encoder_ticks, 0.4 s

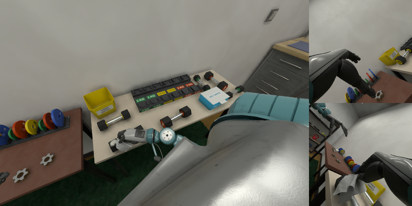R joints -21 13 -10 119 77 -27 -71, 370 -87 105, 54 46 -71, 53 46 71, 0, tips 10 43 124, 21 48 125, 3 53 128. L joints -22 59 -3 119 -2 11 50, 422 261 186, 61 -43 -67, -55 38 -74, 96, tips 15 12 123, 21 -106 124, 4 -106 125. Torso joints 368. Base. Head -43 49. Camera 105 -53 622, 48 -45 -75, -68 -73 0
1813,2199,1936,3401,2928,1737,1236,0,10,43,124,21,48,125,3,53,128,1801,2718,2010,3399,2024,2175,2619,96,15,12,123,21,-106,124,4,-106,125,368,0,0,2048,1558,2603

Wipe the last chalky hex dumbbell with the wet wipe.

1813,2200,1937,3402,2929,1736,1237,0,16,58,119,20,36,120,5,41,122,1801,2717,2010,3398,2024,2175,2619,96,15,12,123,21,-106,124,4,-106,125,368,0,0,2048,1558,2603
